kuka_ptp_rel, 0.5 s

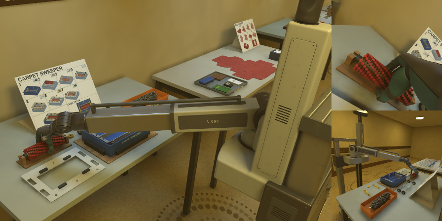R joints -34 80 312 -35 -43 51, 839 463 40, 18 1 -98, 98 3 18, 65, tips 15 8 122, 21 87 123, 4 88 123, -12 88 119, -28 88 104. Torso joints 710. Base. Camera -285 1101 912, 52 -71 -48, -78 -62 8

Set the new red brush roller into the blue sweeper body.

PTP_REL {A1 0.01, A2 -0.05, A3 0.0, A4 -0.03, A5 0.05, A6 0.04}
GRIP(40.5)
SET_thumb({thumb_x 0.6, thumb_y 6.3, thumb_z -1.1})
SET_index({index_x 0.0, index_y -2.2, index_z -0.5})
SET_middle({middle_x 0.0, middle_y -6.0, middle_z -0.4})
SET_ring({ring_x -0.5, ring_y -4.9, ring_z 0.1})
SET_little({little_x 0.1, little_y -5.9, little_z 0.9})
